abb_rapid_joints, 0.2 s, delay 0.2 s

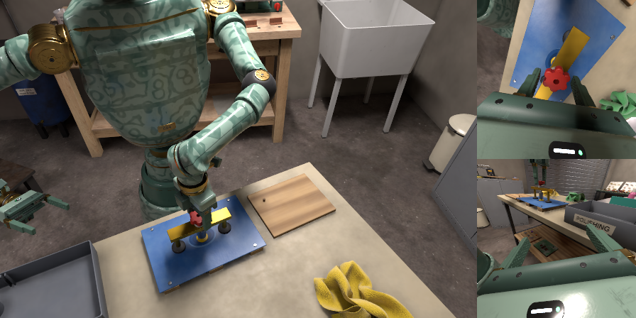R joints -1 78 -70 83 15 88 144, 267 -404 842, 71 70 -7, 69 -66 28, 110. L joints 81 2 -87 66 -138 105 138, 511 -23 918, -1 0 -100, 96 28 -1, 60. Torso joints 351. Base. Camera 1001 -131 1586, -66 30 -69, 43 90 -2
T_ROB_R: MoveAbsJ [-1.0,78.4,-69.9,83.2,14.7,88.0,143.9], vmax, fine, tool0;
T_ROB_R: g_MoveTo 110.0;
T_ROB_L: MoveAbsJ [81.3,1.9,-86.6,66.1,-137.7,105.0,137.6], vmax, fine, tool0;
T_ROB_L: g_MoveTo 60.0;
Set_torso [350.9];
Set_base [0.0,0.0,0.0];

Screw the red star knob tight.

T_ROB_L: MoveAbsJ [81.4,1.7,-86.7,65.8,-137.6,105.0,137.3], vmax, fine, tool0;
T_ROB_L: g_MoveTo 8.3;
